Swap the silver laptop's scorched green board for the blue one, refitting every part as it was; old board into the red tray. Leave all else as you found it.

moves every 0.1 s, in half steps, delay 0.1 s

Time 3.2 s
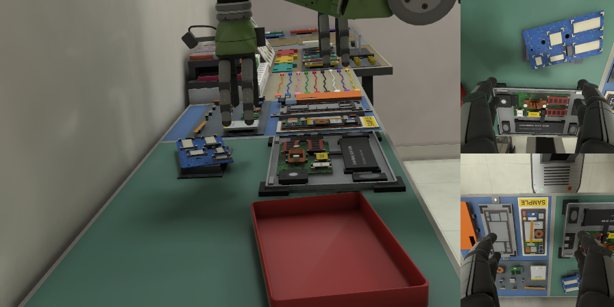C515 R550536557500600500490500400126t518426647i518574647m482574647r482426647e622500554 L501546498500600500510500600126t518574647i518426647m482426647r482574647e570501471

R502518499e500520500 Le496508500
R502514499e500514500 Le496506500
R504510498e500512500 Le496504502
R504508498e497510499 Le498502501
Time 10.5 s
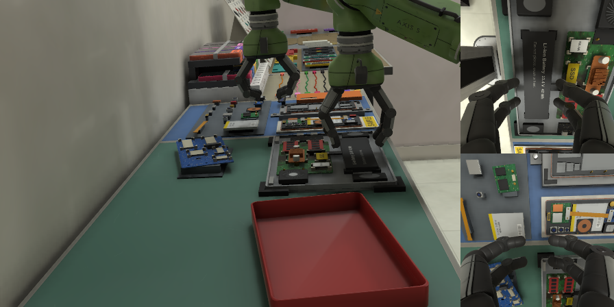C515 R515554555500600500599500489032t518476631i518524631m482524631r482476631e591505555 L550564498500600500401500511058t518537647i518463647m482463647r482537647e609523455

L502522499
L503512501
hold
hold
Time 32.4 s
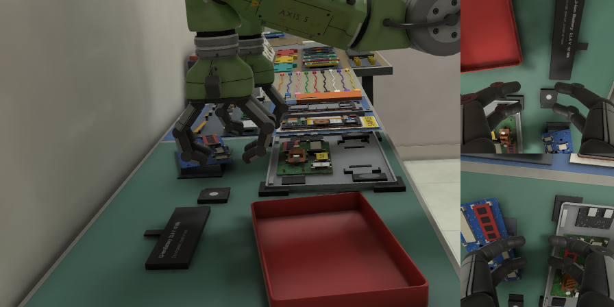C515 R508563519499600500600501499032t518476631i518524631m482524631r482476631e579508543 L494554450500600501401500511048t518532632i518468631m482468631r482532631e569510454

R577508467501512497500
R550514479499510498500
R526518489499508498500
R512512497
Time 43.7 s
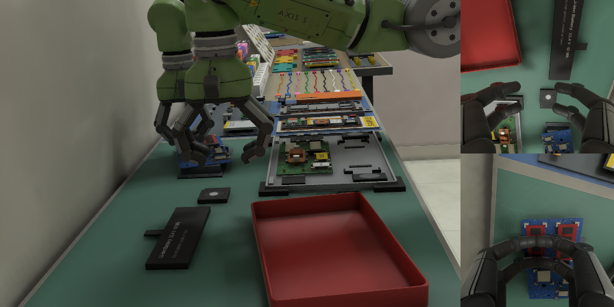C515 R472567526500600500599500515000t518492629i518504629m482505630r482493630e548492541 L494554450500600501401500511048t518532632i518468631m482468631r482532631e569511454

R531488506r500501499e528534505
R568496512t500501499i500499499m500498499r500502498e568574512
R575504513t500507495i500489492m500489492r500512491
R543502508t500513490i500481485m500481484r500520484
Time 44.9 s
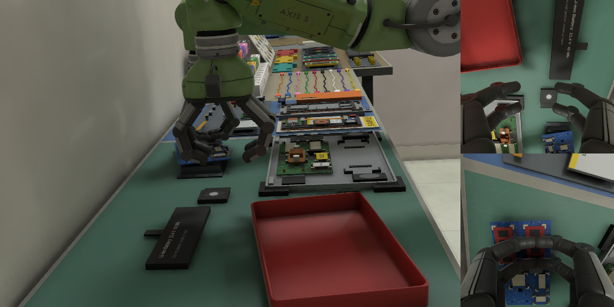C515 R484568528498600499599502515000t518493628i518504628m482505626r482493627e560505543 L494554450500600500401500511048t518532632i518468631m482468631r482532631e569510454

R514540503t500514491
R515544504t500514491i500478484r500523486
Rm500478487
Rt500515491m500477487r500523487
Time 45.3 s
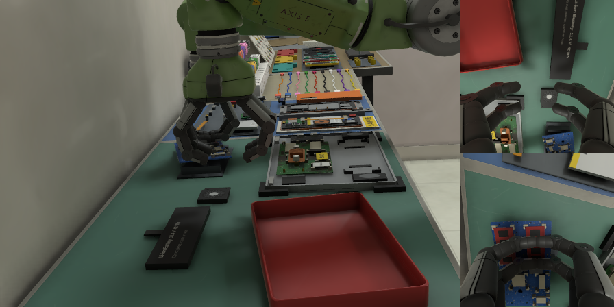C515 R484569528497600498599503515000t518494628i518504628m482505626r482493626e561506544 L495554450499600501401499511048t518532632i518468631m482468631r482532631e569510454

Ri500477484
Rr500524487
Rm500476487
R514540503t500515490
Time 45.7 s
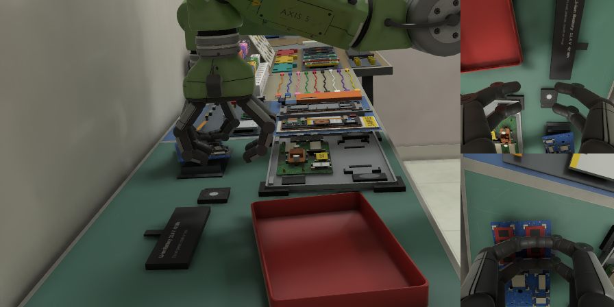C515 R484569528497600498599503515000t518494628i518504629m482505626r482493626e561506544 L495554450500600501401499511048t518532632i518468631m482468631r482532631e569511454

R512534502
R510524502
R507514501m500476485r500524485
R505506502
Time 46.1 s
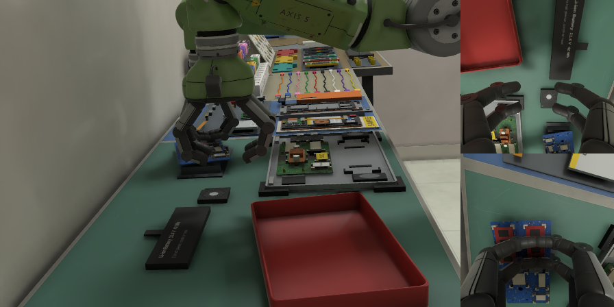C515 R484568528498600498599502515000t518494629i518504629m482504628r482494628e560505544 L494554450500600501401500511048t518532632i518468631m482468631r482532631e569511454

R503498501m500476483r500525483
R503492501
R503486501i500476482
R503484501m500476481r500524481
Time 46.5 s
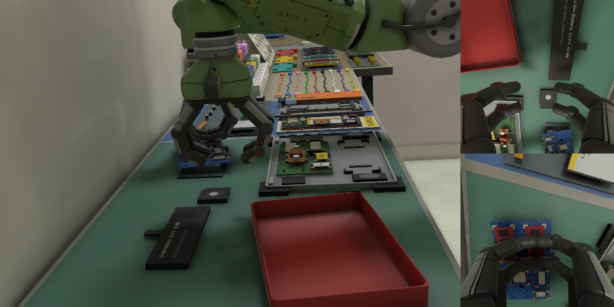C515 R484567528500600499599500515000t518494629i518504629m482504630r482494630e560505543 L494554450500600501401500511048t518532632i518468631m482468631r482532631e569511454

Rt500516489
R504498500
hold
hold
R503490501t500512490i500480484m500480484r500521484
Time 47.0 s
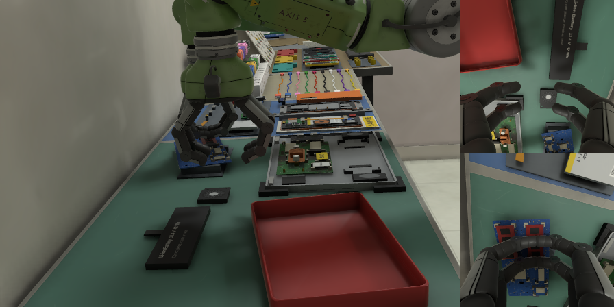C515 R484566528500600500599500515000t518494630i518504630m482504630r482494630e560504543 L494554450500600501401500511048t518532632i518468631m482468631r482532631e569511454

R507482497500502500500t500501496i500495493m500494493r500507493
R521482484500504500500t500488501i500513499m500512499r500489499
R539488468500508500500t500483502i500520502m500519501r500482501
R557492449500512500500t500485502i500519503
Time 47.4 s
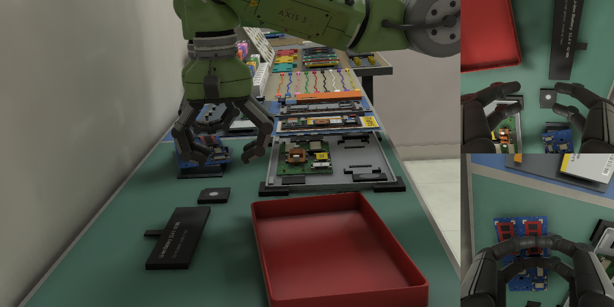C515 R485563526500600500599500514000t518491629i518505628m482506628r482493629e561504543 L494554450500600500401500511048t518532632i518468631m482468631r482532631e569510454

R573496436500512500500t500493501i500511502
R579500431500514500500i500504500r500497500
R580500428499514498500m500501500
R580500428499514498500t500501499i500499500
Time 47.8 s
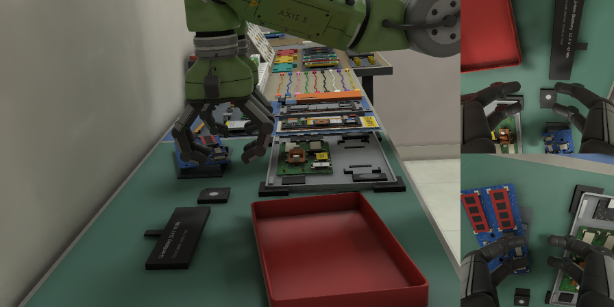C515 R500562513499600500600501504030t518477631i518523631m482523630r482477631e573510539 L494554450500600501401500511048t518532632i518468631m482468631r482532631e569510454

R578500429499514498500m500499500
R573502436499514498500
R563500444499512498500r500501500
R547500462499508498500t500501500i500499500m500499500
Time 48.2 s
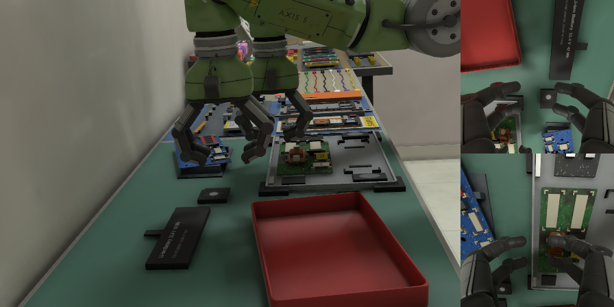C515 R516562498499600500600501493029t518478630i518522631m482522630r482477630e583514535 L494554450500600501401500511048t518532632i518468631m482468631r482532631e569510454

R527498477500504500500
R513500490
hold
hold
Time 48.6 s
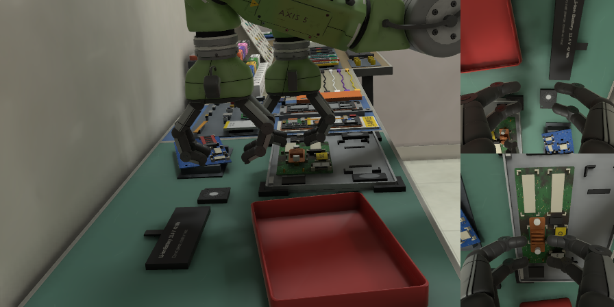C515 R523562492499600500599501489027t518478630i518522630m482522630r482478630e586515534 L494554450500600501401500511048t518532632i518468631m482468631r482532631e569510454

hold
hold
R501512502
R502524504
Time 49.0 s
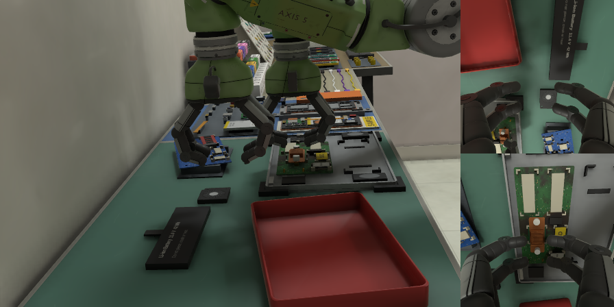C515 R523562492500600500599500489027t518478630i518522630m482522630r482478630e586515534 L494554450500600501401500511048t518532632i518468631m482468631r482532631e569511454

R502526504
R501522502
hold
R503502501
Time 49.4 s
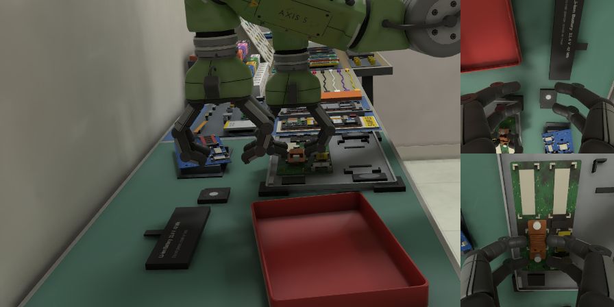C515 R522568492500600500599500489027t518478630i518521630m482522630r482478630e586517534 L494554450500600501401500511048t518532632i518468631m482468631r482532631e569511454

hold
hold
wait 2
R502500504
hold
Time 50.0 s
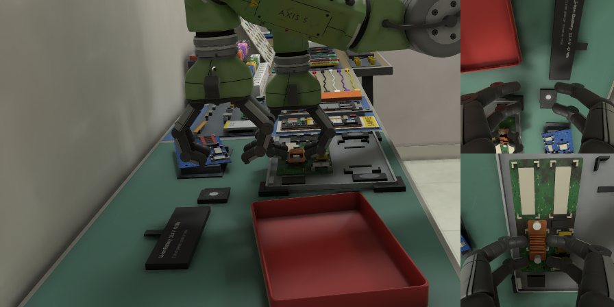C515 R523568492500600500599500490027t518478630i518521630m482522630r482478630e586517534 L494554450500600501401500511048t518532632i518468631m482468631r482532631e569511454

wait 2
Rt500504500i500495500m500495500r500505500
R503498501
Rt500504500m500495500r500505500
R502498499t500499500i500499500m500499500r500501500
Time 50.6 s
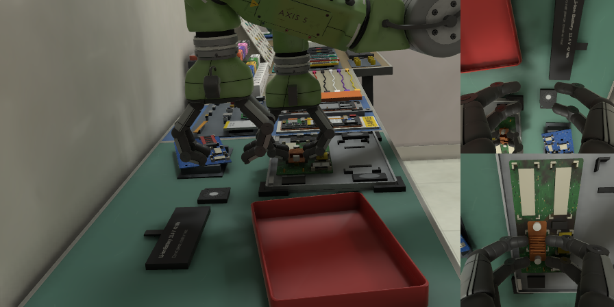C515 R523568492500600500599500489021t518481630i518518631m482518630r482482630e587517535 L494554450500600501401500511048t518532632i518468631m482468631r482532631e569511454

Rt500500499i500497498m500498499r500502499
R503500501
Rt500502500i500496499m500497499r500503499
Rt500502500
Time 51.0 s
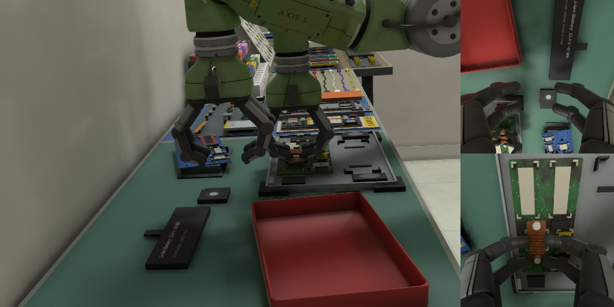C515 R523568492500600500599500489019t518481630i518517630m482516630r482484630e587517535 L494554450500600501401500511048t518532632i518468631m482468631r482532631e569511454

R501502502
R503506501502500499500t500502499i500497499
R503508503m500499500r500501500
R503508503504500498500
R503506503
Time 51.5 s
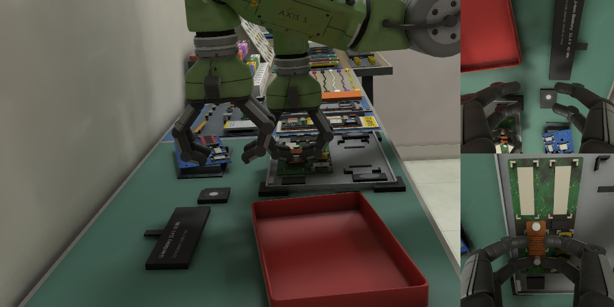C515 R523569492500600501599500489019t518482630i518516630m482514629r482486629e586517534 L494554450500600501401500511048t518532632i518468631m482468631r482532631e569511454

hold
hold
R503508503502500499500t500506497i500491496m500494497r500506497
R503510503504500500500t500512494i500482490m500486492r500514492
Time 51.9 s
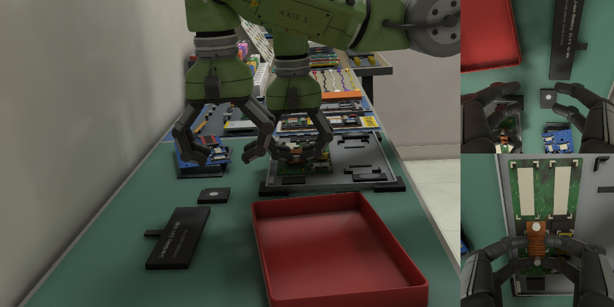C515 R523569492500600502599500489018t518482630i518516630m482513629r482487629e586517534 L494554450500600501401500511048t518532632i518468631m482468631r482532631e569511454

Rt500517491i500475485m500480487r500521487
Ri500475485r500519488
hold
Ri500475484m500481488
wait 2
R503506503496500500500
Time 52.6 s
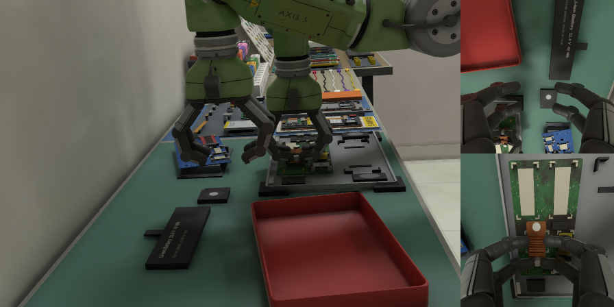C515 R523569492500600504599501489017t518483629i518516629m482511628r482488628e586517533 L494554450500600501401500511048t518532632i518468631m482468631r482532631e569511454

R503504503491500499500
R503502503491500499500
R503502503492500501500
R503502501492500501500
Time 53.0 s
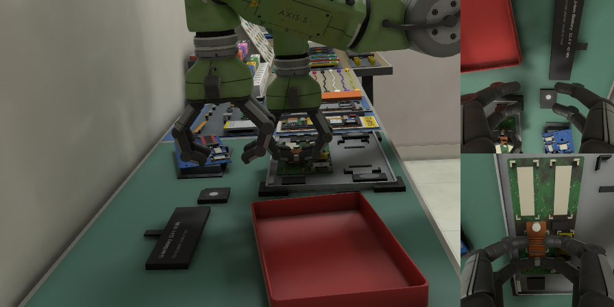C515 R523569492500600500599500489017t518483629i518516629m482511628r482488628e587517535 L494554450500600501401500511048t518532632i518468631m482468631r482532631e569511454

R503502501494500501500
R503502501494500501500
R503500501491500499500
R503500501491500499500
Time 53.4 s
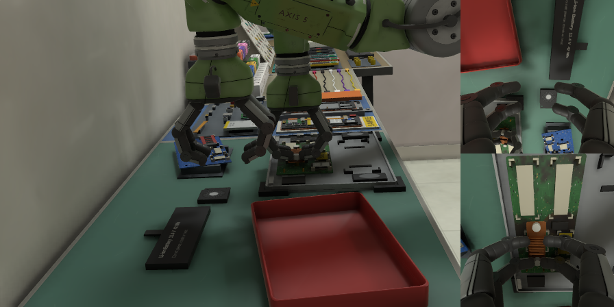C515 R523569492499600496599501489017t518483629i518516629m482511628r482488628e588518536 L494554450500600501401500511048t518532632i518468631m482468631r482532631e569511454

R503500501492500501500
R503500501492500501500
R503500501492500501500
R501500502492500501500
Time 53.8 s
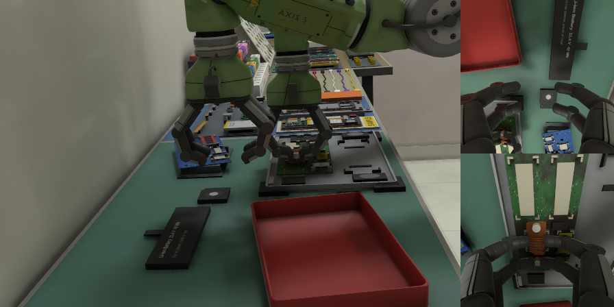C515 R523568492499600491599500489017t518483629i518516630m482511628r482488628e589519538 L494554450500600501401500511048t518532632i518468631m482468631r482532631e569511454

R501500502492500501500
R503500501494500501500
R503500501494500501500
R503500501494500501500
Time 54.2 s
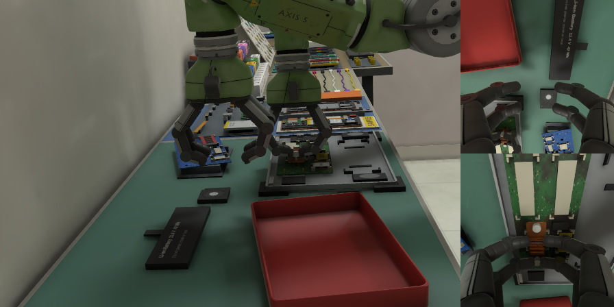C515 R523568492498599486599501489017t518483630i518516630m482511628r482488628e589520539 L494554450500600501401500511048t518532632i518468631m482468631r482532631e569511454

R503500501494500501500
R503500501
R501498502496500500500
R501498502496500500500
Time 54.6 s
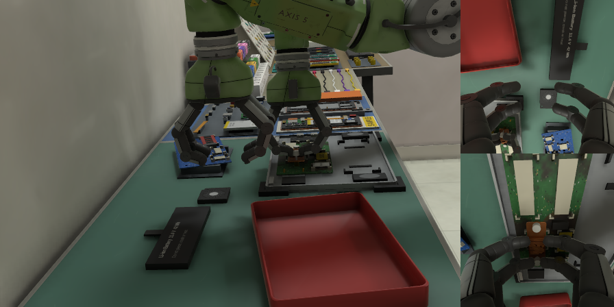C515 R523568492498599483599500489017t518483630i518516630m482511628r482488628e590520540 L494554450500600501401500511048t518532632i518468631m482468631r482532631e569511454

R503498501496500500500t500516490i500474483m500481489r500519488
hold
hold
R501498502496500502500
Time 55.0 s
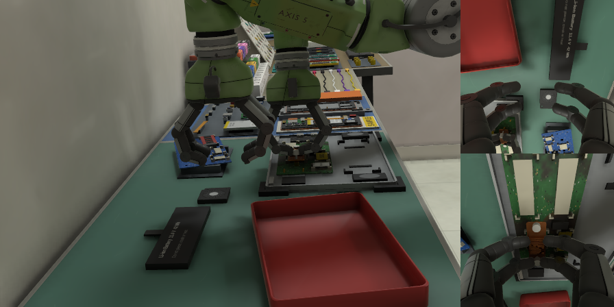C515 R523568492498598481599500489017t519483630i518516630m482511629r482488629e590521540 L494554450500600501401500511048t518532632i518468631m482468631r482532631e569511454

hold
R503496501496500500500
R503496501494502501500
R501498502
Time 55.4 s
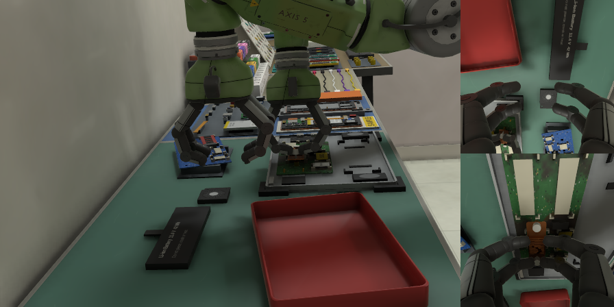C515 R523567492498598479599500489017t519483630i518516630m482511629r482488629e591521541 L494554450500600501401500511048t518532632i518468631m482468631r482532631e569511454

R501498502498504501500
R498500501500510500500
R496500502500514500500
R496498502500516500500
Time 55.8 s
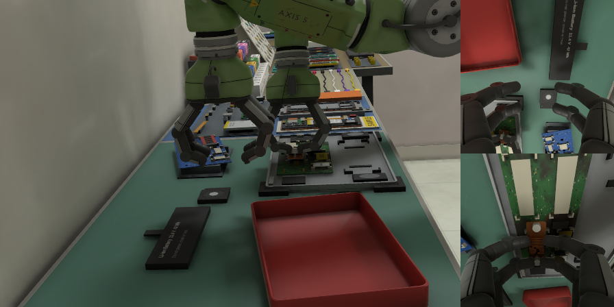C515 R522567492497597477599500485017t519483630i518516630m482511629r482488629e591521541 L494554450500600501401500511048t518532632i518468631m482468631r482532631e569511454

R497500503500514500500
R499500503500510500500
R501498502500508500500
hold
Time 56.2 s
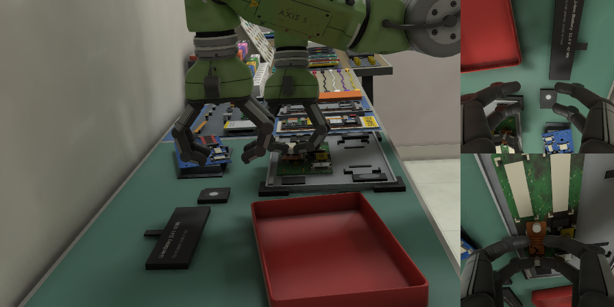C515 R521567492495597478597500475017t519483630i518516630m482511629r482488629e591522541 L494554450500600501401500511048t518532632i518468631m482468631r482532631e569511454

hold
R502502499512500497500t500513492i500479487m500486491r500515491
R502506499524500494500t500505498i500492497m500495498r500506498
R499506498530500494500t500499500i500500501m500500501r500499500
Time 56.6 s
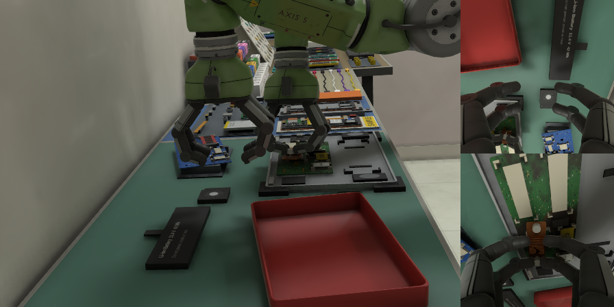C515 R521567492495598481596500473017t519483630i518516630m482511629r482488629e591521540 L494554450500600500401500511048t518532632i518468631m482468631r482532631e569511454

R499506498527500493500t500498500i500501500m500501500
R502504499519500494500i500502500m500502500r500498500
R503504501510500498500t500498499i500502499m500502499r500498499
R503500503t500495500i500505500m500507500r500493500
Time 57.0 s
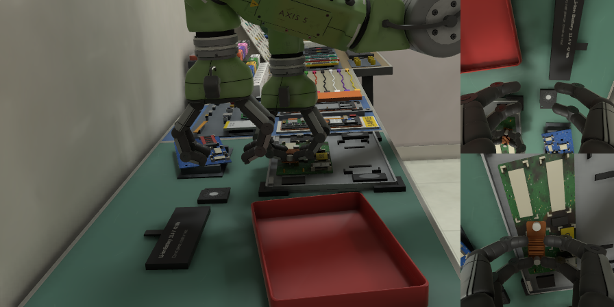C515 R521569492500600500596500473020t519481630i518517630m482512630r482486629e585517534 L494554450500600501401500511048t518532632i518468631m482468631r482532631e569511454

R503498503496500502500i500506501m500510501r500492501
R503494501t500499501i500503501m500509502
R502494504m500504501r500497501
R505496511i500499500
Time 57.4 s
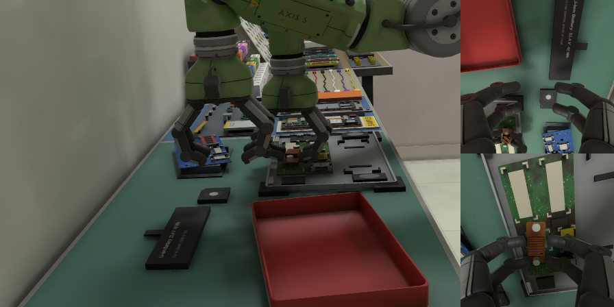C515 R521569492500600500596500473030t519477630i518522631m482521630r482479630e585517534 L494554450500600501401500511048t518532632i518468631m482468631r482532631e569511454

R507498521t500501500
R508498525
R508500525
R504498515
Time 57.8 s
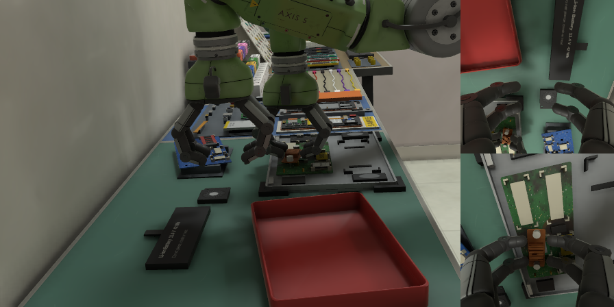C515 R522568496500600500596500473027t519478631i518521631m482522631r482479630e587518536 L494554450500600501401500511048t518532632i518468631m482468631r482532631e569511454

hold
hold
hold
R502500499500502500500t500505500i500495500m500495500r500505500
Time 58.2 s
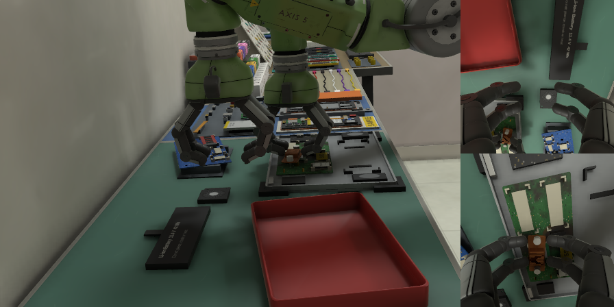C515 R522568498500600500596500473027t519478631i518521631m482522631r482479630e588518537 L494554450500600501401500511048t518532632i518468631m482468631r482532631e569511454

R504500498500504500500
R503500501500504500500m500495500
R503502501t500499499i500498499m500498499r500501499
R503504501498500501500t500499499i500498498m500498498r500502498
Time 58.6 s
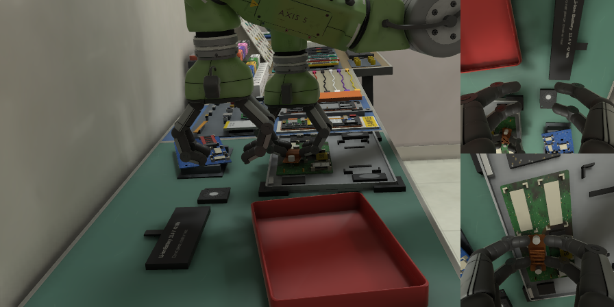C515 R523568497500600500596500471018t519483631i518517631m482518631r482482630e588518537 L494554450500600501401500511048t518532632i518468631m482468631r482532631e569511454

R503506501496500502500i500499499r500502499
R503508503496500502500
R503508503
hold
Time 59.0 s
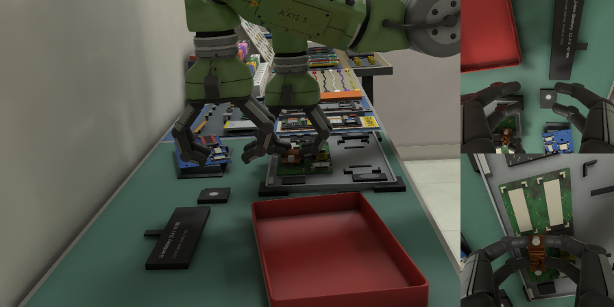C515 R523569497499600498596500471017t519482629i518516629m482518629r482482629e589519538 L494554450500600501401500511048t518532632i518468631m482468631r482532631e569511454

R503508503
hold
hold
R503508503496500500500t500503499i500494498m500493497r500508497
Rt500509496i500486493m500484492r500516492
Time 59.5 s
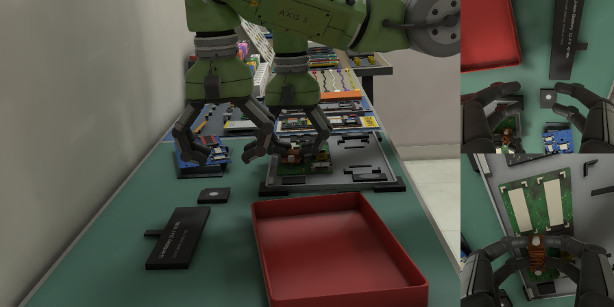C515 R523569497499600498596500471017t519483629i518515628m482518629r482482629e589519538 L494554450500600501401500511048t518532632i518468631m482468631r482532631e569511454

Rt500514493i500479488m500477486r500523486
hold
Rt500509495r500523486
hold
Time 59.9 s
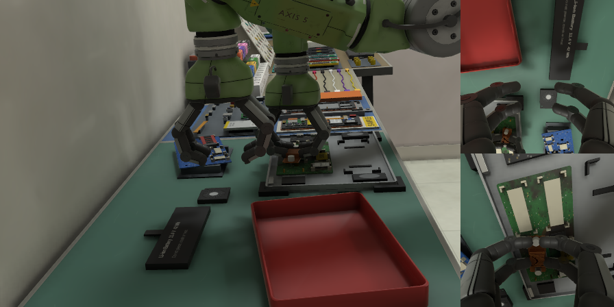C515 R523569497499600496596500471007t519487627i518510627m482517629r482483629e589520538 L494554450500600501401500511048t518532632i518468631m482468631r482532631e569511454

hold
hold
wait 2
R503504503504500498500
R503502503508500499500
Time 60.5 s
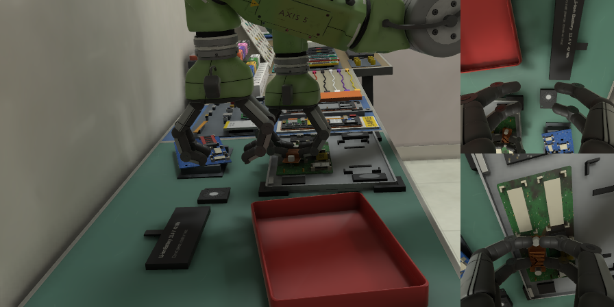C515 R523569497499600496596500471007t519487627i518510627m482517629r482483629e589519538 L494554450500600501401500511048t518532632i518468631m482468631r482532631e569511454

R503500501508500499500
R501500502507500497500
R501500502507500497500
R503500501508500499500
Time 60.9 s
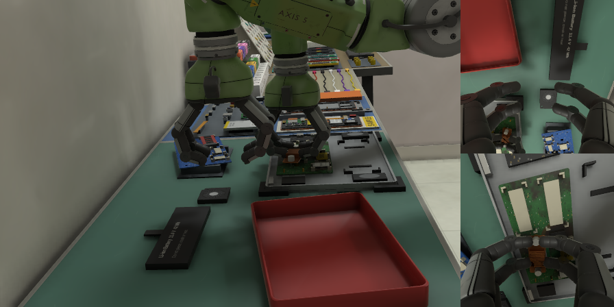C515 R523569497500600501596500471007t519487627i518510627m482516628r482483629e588518537 L494554450500600501401500511048t518532632i518468631m482468631r482532631e569511454

R503500501508500499500i500484488
Rr500523487
R501498502506500498500
R501498502507500497500
